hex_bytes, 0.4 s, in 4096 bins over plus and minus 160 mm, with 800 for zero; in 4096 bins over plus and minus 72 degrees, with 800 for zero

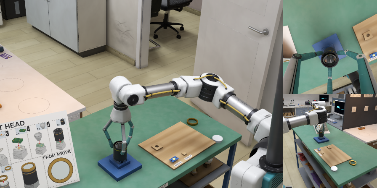R -43 1062 1348, 0 100 0, 97 0 -25, 58, tips 0 -35 200, 31 17 200, -31 18 199. Base. Camera 1170, 2 51 86, 100 -4 0

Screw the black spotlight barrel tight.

7FC8028067FF80B8ABC8D8008AB7CD71D7857C78E67797C2800800800
